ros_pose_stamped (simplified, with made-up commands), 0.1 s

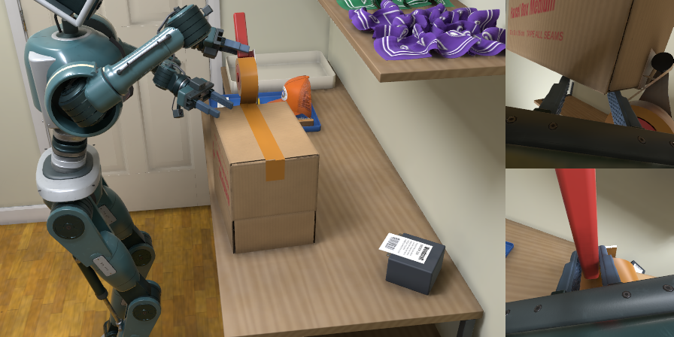R 496 47 1215, 93 -22 -29, 1 -79 62, 25. L 404 -76 1096, 68 -69 -25, 71 71 -1, 56. Base. Camera 172 -1568 1828, 18 83 -53, 98 -22 -1
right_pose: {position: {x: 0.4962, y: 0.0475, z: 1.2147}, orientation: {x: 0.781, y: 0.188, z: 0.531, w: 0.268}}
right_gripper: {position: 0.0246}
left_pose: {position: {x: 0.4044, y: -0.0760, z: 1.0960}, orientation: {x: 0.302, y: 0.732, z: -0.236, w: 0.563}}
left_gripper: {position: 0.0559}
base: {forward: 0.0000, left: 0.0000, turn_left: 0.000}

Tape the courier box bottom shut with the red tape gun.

right_pose: {position: {x: 0.4985, y: 0.0312, z: 1.2189}, orientation: {x: 0.787, y: 0.174, z: 0.527, w: 0.268}}
right_gripper: {position: 0.0014}
left_pose: {position: {x: 0.4074, y: -0.0773, z: 1.0771}, orientation: {x: 0.304, y: 0.752, z: -0.230, w: 0.538}}
base: {forward: 0.0001, left: 0.0001, turn_left: 0.000}
